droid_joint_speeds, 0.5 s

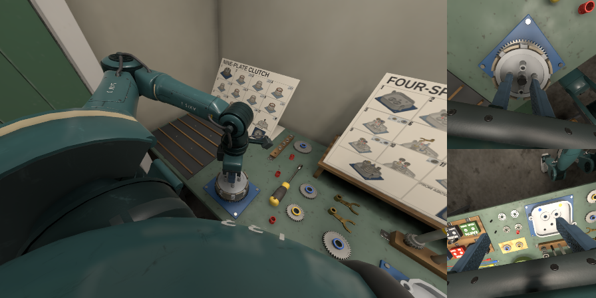R joints 119 -11 65 119 50 100 62, 191 -453 352, 0 0 -100, 0 100 0, 110. L joints 95 65 -105 138 -96 81 19, 302 224 93, 0 0 -100, -81 -58 1, 30. Torso joints 409. Base. Head 44 46. Camera 87 56 493, 50 48 -72, 69 -72 0

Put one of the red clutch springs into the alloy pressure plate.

[0.00, 0.00, 0.00, 0.00, 0.00, 0.00, 0.00, 0.00, 0.02, -0.51, 0.06, -0.59, 0.17, -0.03, -0.19, 0.72, -0.001, 0.000, 0.000, 0.000, 0.00, 0.00]
